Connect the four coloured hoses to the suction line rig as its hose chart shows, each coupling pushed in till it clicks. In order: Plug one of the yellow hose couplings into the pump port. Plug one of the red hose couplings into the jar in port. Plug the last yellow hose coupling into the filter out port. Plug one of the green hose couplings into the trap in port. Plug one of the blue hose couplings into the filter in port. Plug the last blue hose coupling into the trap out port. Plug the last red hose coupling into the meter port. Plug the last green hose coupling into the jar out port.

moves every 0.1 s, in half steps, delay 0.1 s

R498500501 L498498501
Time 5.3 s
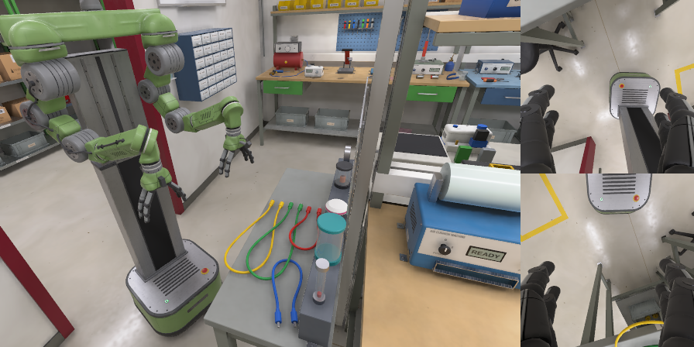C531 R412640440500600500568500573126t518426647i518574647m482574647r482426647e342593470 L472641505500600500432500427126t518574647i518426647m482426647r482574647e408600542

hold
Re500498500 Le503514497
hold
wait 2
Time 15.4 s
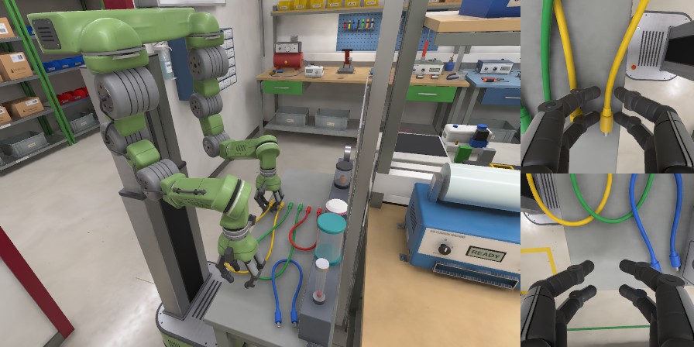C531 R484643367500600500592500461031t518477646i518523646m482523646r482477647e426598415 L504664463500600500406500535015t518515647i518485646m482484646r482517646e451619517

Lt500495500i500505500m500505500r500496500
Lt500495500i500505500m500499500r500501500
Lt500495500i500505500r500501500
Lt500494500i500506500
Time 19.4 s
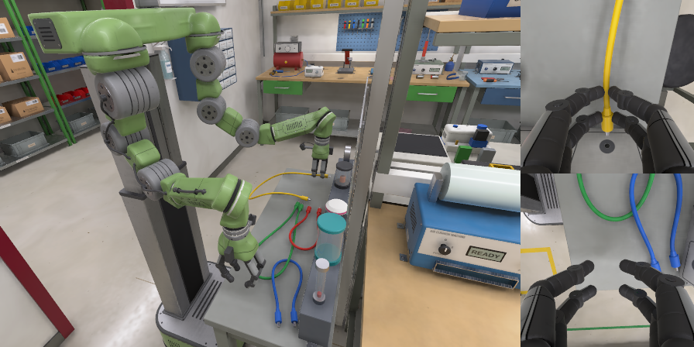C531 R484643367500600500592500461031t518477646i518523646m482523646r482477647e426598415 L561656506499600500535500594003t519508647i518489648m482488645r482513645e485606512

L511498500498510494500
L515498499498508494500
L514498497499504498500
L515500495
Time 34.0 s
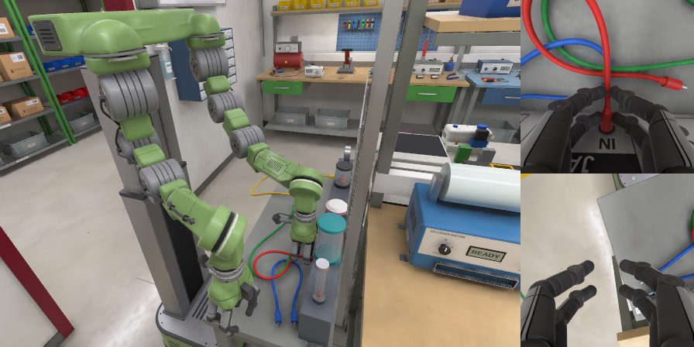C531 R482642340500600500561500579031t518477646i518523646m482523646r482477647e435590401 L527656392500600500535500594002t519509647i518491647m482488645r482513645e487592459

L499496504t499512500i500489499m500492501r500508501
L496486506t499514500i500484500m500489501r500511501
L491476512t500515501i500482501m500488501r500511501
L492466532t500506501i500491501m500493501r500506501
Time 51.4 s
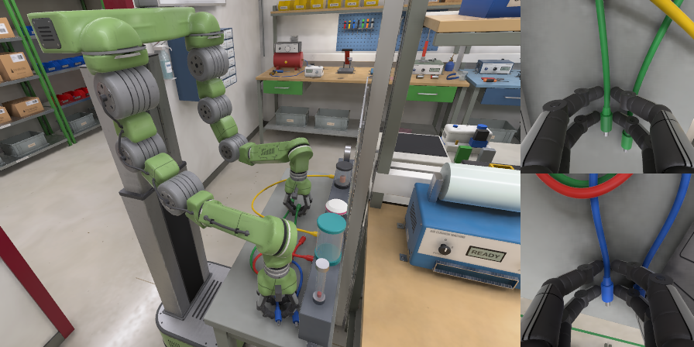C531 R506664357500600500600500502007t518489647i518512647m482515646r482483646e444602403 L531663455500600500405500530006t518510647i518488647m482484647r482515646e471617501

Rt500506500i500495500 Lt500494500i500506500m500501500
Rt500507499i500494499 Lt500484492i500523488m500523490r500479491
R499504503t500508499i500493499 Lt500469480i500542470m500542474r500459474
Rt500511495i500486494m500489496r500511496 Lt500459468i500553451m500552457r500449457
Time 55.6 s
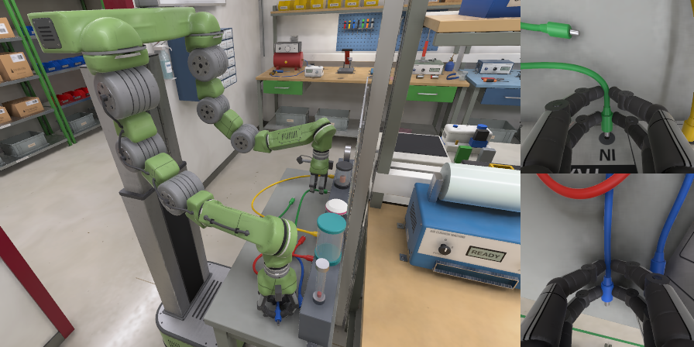C531 R506663357500600500600500502003t519492647i518511647m482512645r482487645e444602403 L555656477500600500538500592003t518508647i518489647m482488646r482513646e484608503

L513498495
L508498497
hold
hold
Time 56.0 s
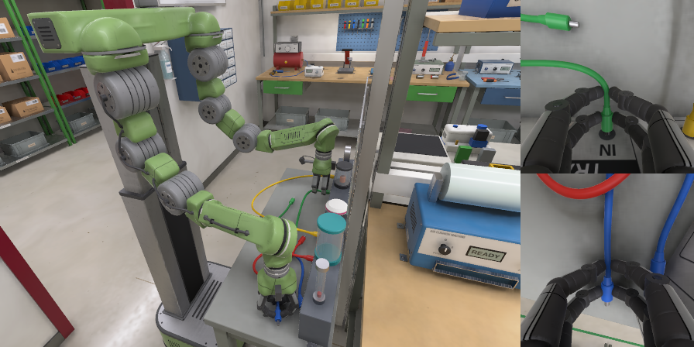C531 R506663357500600500600500502003t519492647i518512647m482512645r482487645e444602403 L556656476500600500538500593003t518508647i518489647m482488646r482513646e485607502

L509496497
L515496495
L517494494
L519494493r500450459
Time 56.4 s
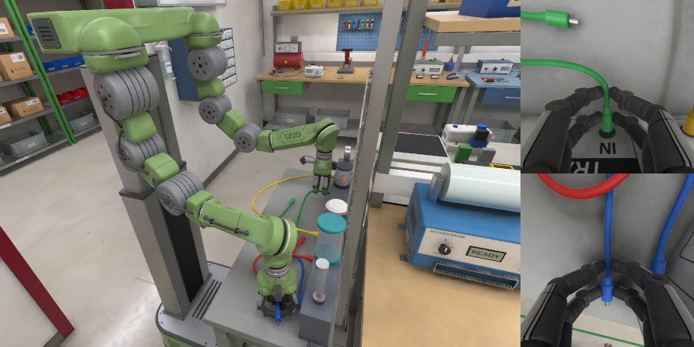C531 R506663357500600500600500502003t519492647i518512647m482512645r482487645e444602403 L557656476500600500538500593003t518508647i518489647m482488646r482513646e487607502

L523492492
L527492493
hold
hold
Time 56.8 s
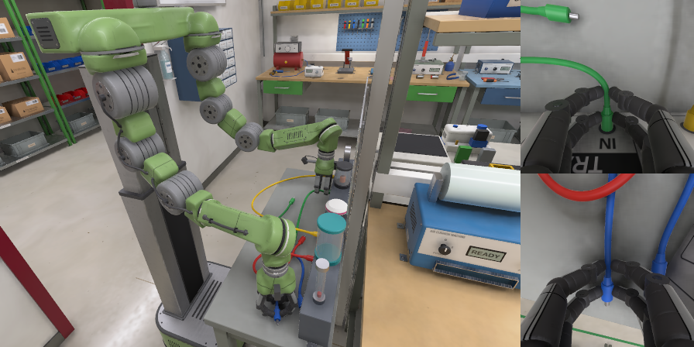C531 R505663358500600500600500502003t519492647i518512647m482512645r482487645e444602403 L558656476499600500538500593003t518508647i518489647m482488646r482513646e488606501

L519496493
hold
hold
L511496496
L502498499
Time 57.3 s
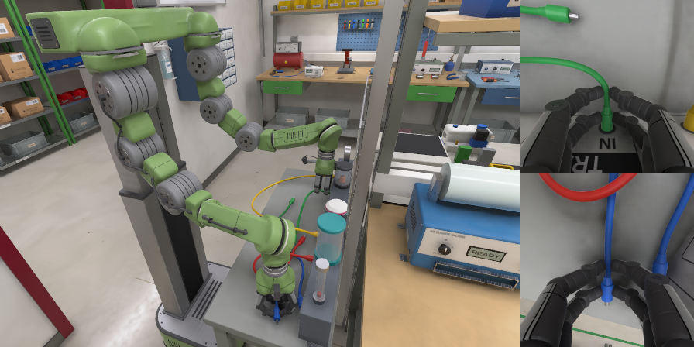C531 R505663358500600500600500502003t519492647i518512647m482512645r482487645e444602403 L558656476499600500538500593003t518508647i518489647m482488646r482513646e489606501

L498498501
L496500501
L496498499
L496498499
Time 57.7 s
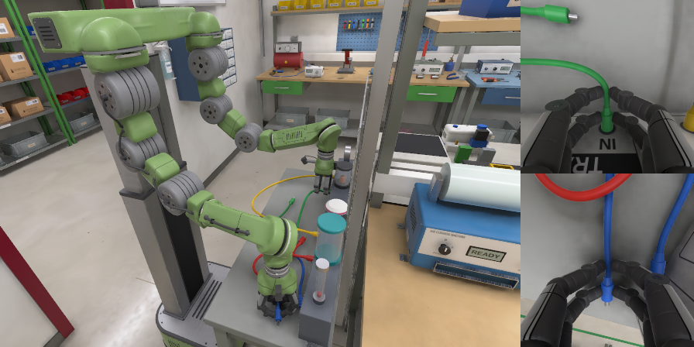C531 R506663357500600500600500502003t519492647i518512647m482512645r482487645e444601403 L558656476500600500538500593003t518508647i518489647m482488646r482513646e487607502

hold
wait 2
R496492501 Li500552453m500549459r500451459
R495476504 L498500501t500472480i500542469m500539473r500461473
R494450513 Lt500495494i500515491m500514493r500486493
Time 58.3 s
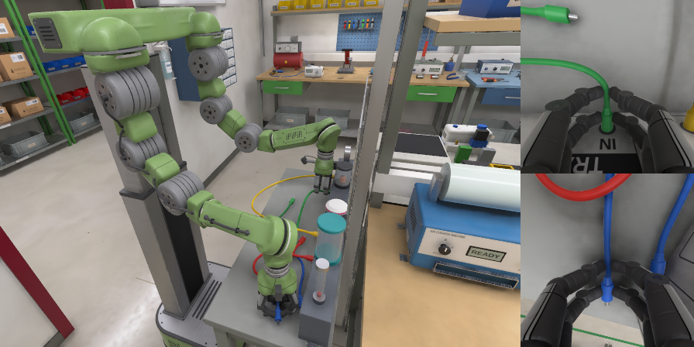C531 R505663357500600500600500502003t519492647i518512647m482512645r482487645e443602403 L558656476500600500538500593003t518508647i518489647m482488646r482513646e486607502

R493426524500498500500 L498498501t500513499i500491499m500492500r500507500
R492410539500490500500 L495488504t500514501i500486500m500488501r500510501
R492400549500482500500 L492476507t500515502i500484501m500487501r500510501
R490396556500474500500 L490454514t500506501i500491501m500493501
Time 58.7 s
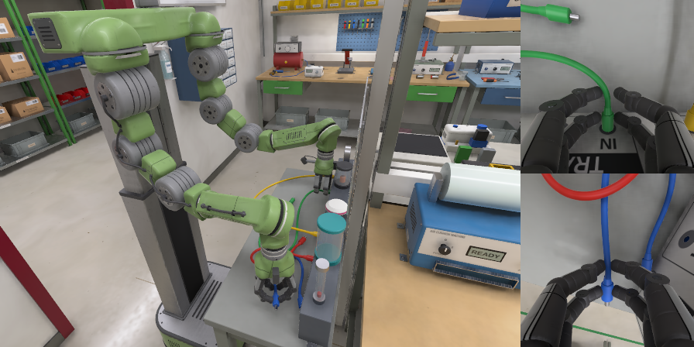C531 R504648363500600500600500506003t519492647i518512647m482512645r482487645e440596407 L558654476500600500538500592024t518521646i518480646m482480646r482520646e486606502

R489396559500468500500 L491432522500496500500t500501500i500498500m500499500r500502500
R490398561501464502500 L494414538500492500500t500498500i500501500m500501500
R491402565501464502500 L499410551501490502500i500502500r500499500
R500414574501464502500 L502422571501490502500
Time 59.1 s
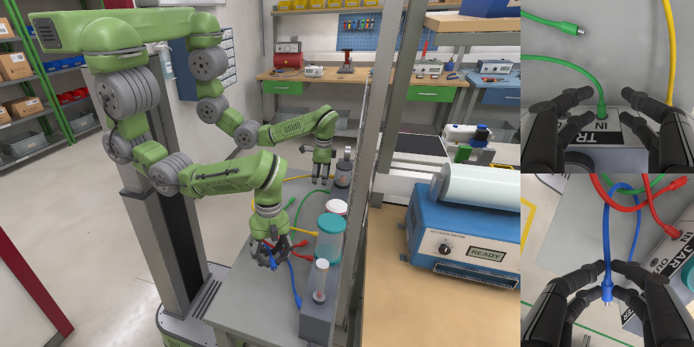C531 R502630373501600499597500525003t519492647i518512647m482512645r482487645e438589411 L556643480501600500536500593032t518524647i518475646m482476646r482524647e486603503

R507444561503472501500 L502442584501490502500
R506476534 L500468561500492500500
hold
hold
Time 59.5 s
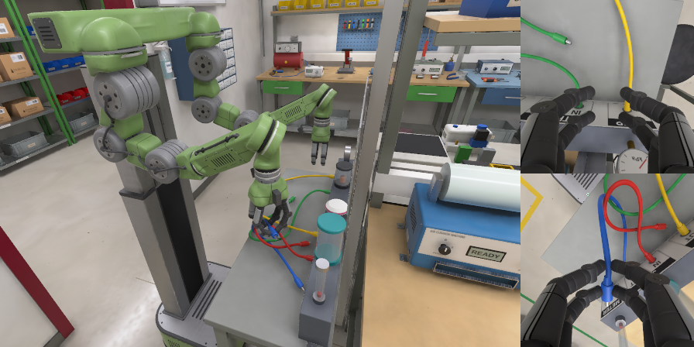C531 R503618384500600499591500542003t519492647i518512647m482512645r482487645e437583413 L557630494500600500529500596030t518523647i518477646m482476646r482524647e486595508

hold
hold
hold
hold
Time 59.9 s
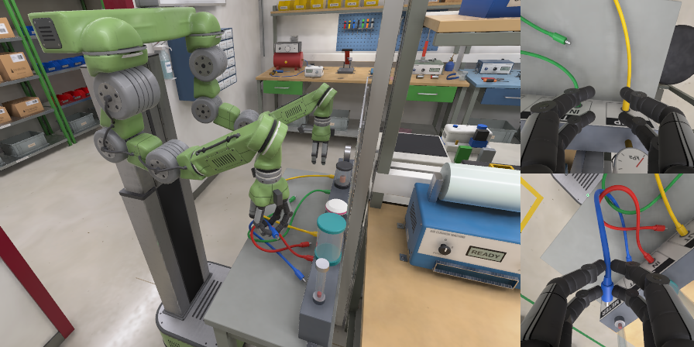C531 R503618384500600500591500542003t519492647i518512647m482512645r482487645e437582413 L557630494500600500529500596030t518523647i518477646m482476646r482524647e486595508

R496500501
hold
hold
hold
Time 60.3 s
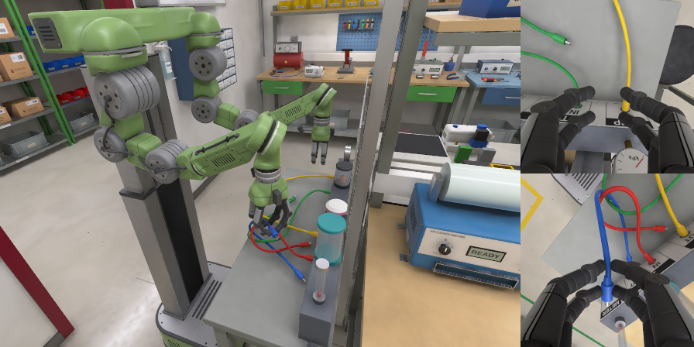C531 R503618384500600500591500542003t519492647i518512647m482512645r482487645e437583413 L557630494500600500529500596030t518523647i518477646m482476646r482524647e486595508

hold
R501498510500498500500 L498498511
R506498523500494500500 L497498527500498500500
R515498543500488500500 L499498551500496500500
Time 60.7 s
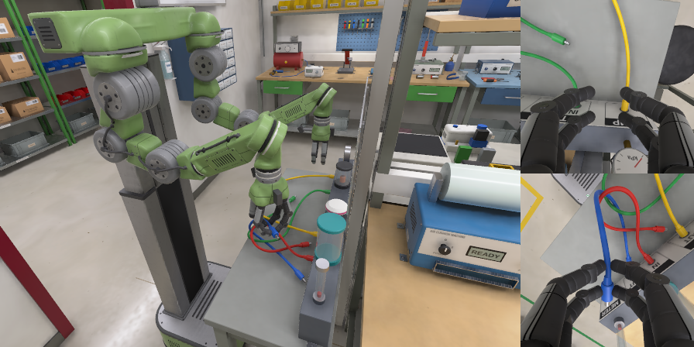C531 R504618386500600500590500544003t519492647i518512647m482512645r482487645e437583414 L557630496500600500529500596030t518523647i518477646m482476646r482523647e485595509

R524500562500480500500 L502498571500492500500
R531500582500472500500 L503496592500490500500
R537500595499468498500 L503496605500488500500
R539500601501466497500 L504498613500488500500
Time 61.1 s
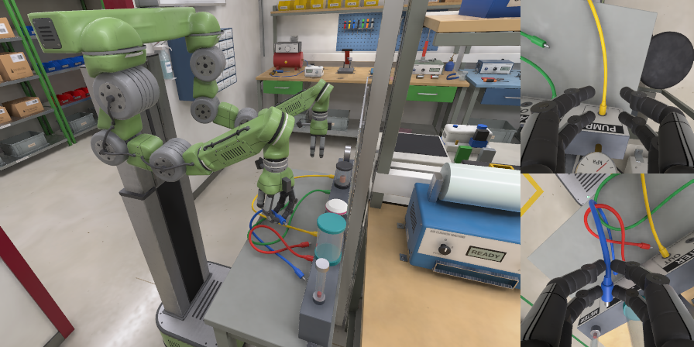C531 R510618401500600499581500559003t519492647i518512647m482512645r482487645e440583417 L558630514500600499522501598030t518523647i518477646m482476646r482523647e485594514

R539498601502464499500 L504500613502488499500
R538494601502464499500 L504500613503488501500
R538492601502464499500 L503498611502488499500
R538490601502464499500 L502496609502488499500
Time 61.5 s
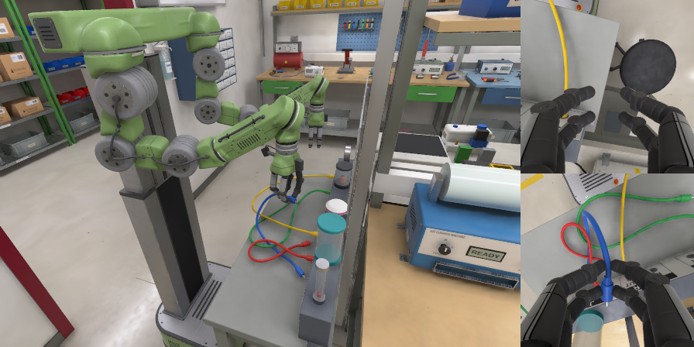C531 R518618420500600499566500575003t519492647i518512647m482512645r482487645e444583420 L559630534499600499515501599030t518523647i518477646m482477646r482523647e487593519

R535488600502464499500 L502498603502490499500
R535488600502466499500 L501498587502492499500
R535488600502468499500e545480537 L499498570502492499500
R535486600502474499500e544472540 L498498547
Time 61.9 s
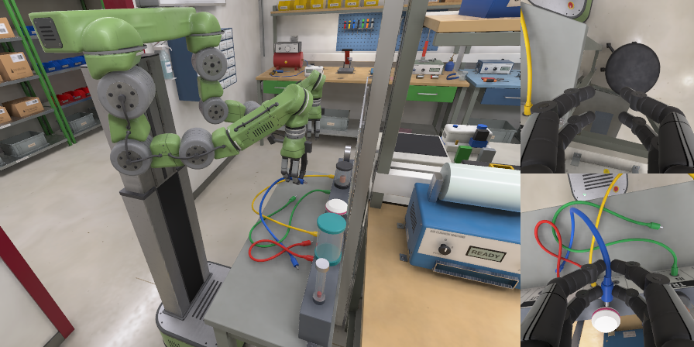C531 R526616441500600499545501589003t519492647i518512647m482512645r482487645e453580427 L560630554500600500508500600030t518523647i518477646m482477646r482523647e491592527

R534486598501484497500 L499496528
R534486598 L497498510
R534488598502498499500
R533486594
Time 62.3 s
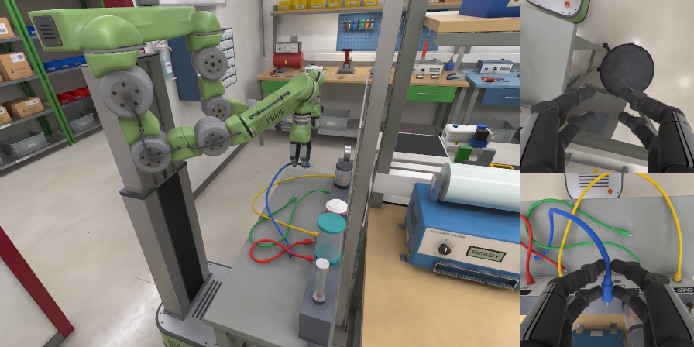C531 R533614461500600499535501594003t519492647i518512647m482512645r482487645e463576436 L560630560500600500507500600030t518523647i518477646m482477646r482523647e492591530

R532488591 L497496499
R527488577e534466541 Le495456498
R521490560e525466534 Le495458498
R513492538 Le495458498
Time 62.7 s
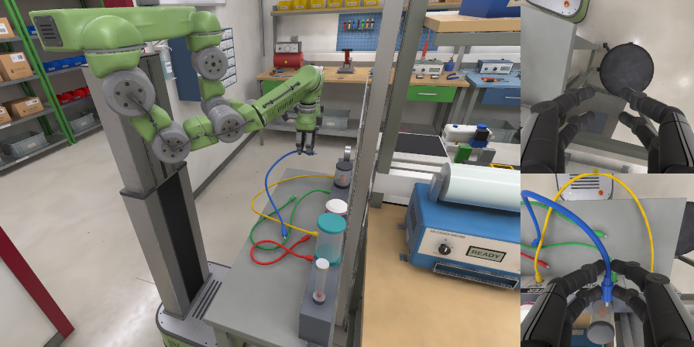C531 R540612479499600499535501594003t519492647i518512647m482512645r482487645e472570447 L560630560500600500507500600030t518523647i518477646m482477646r482523647e492591530

R505496521
R501498508
R498498501
R497498497501500497500
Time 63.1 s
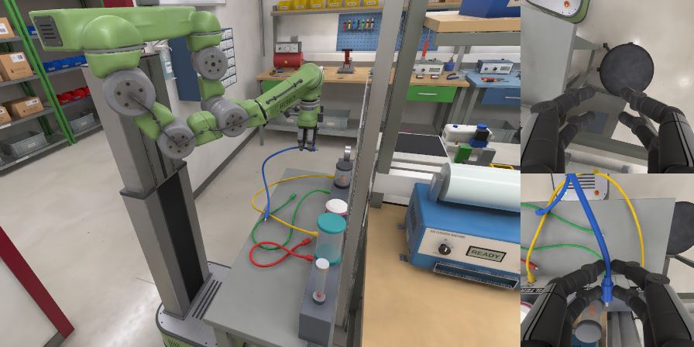C531 R542611484500600500535500594003t519492647i518512647m482512645r482487645e475567450 L560630560500600500507500600030t518523647i518477646m482477646r482523647e492591530

hold
hold
R497498499
Le495458498
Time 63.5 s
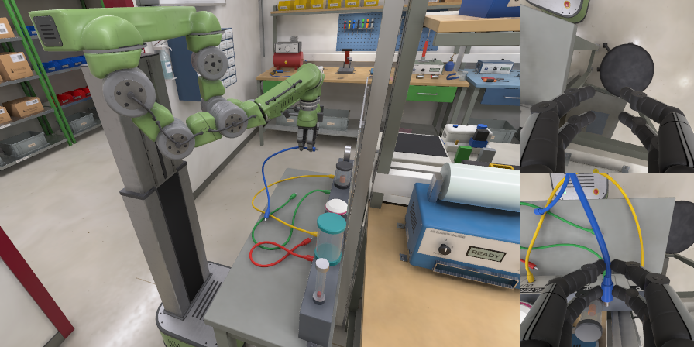C531 R542611484501600500535500594003t519492647i518512647m482512645r482487645e474568450 L560630560500600500507500600030t518523647i518477646m482477646r482523647e492591530

Le495458498
Le495458498
L497498497
Le495458498
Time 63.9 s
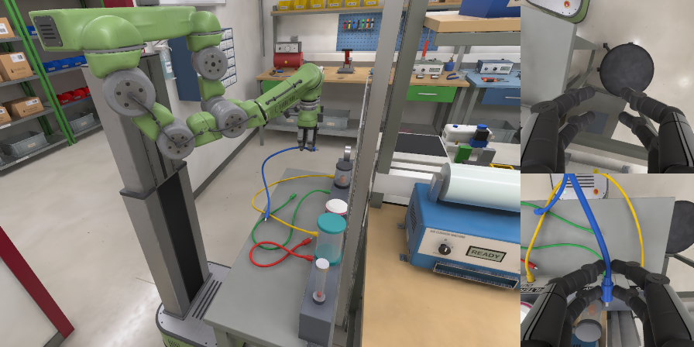C531 R542611484501600500535500594003t519492647i518512647m482512645r482487645e474568450 L560630560500600500507500600030t518523647i518477646m482477646r482523647e492591530

Le495458498
Le495458498
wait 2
R500492500 L497496499
R502482499
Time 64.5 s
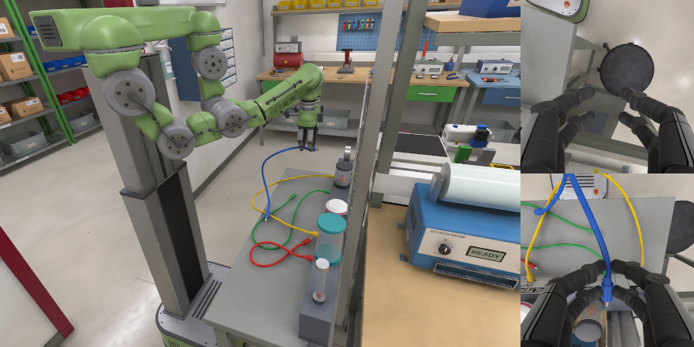C531 R542611484501600500535500594003t519492647i518512647m482512645r482487645e474568450 L560630560500600500507500600030t518523647i518477646m482477646r482523647e492591530

R505470502
R508460504
R508456504501500502500
R507460502
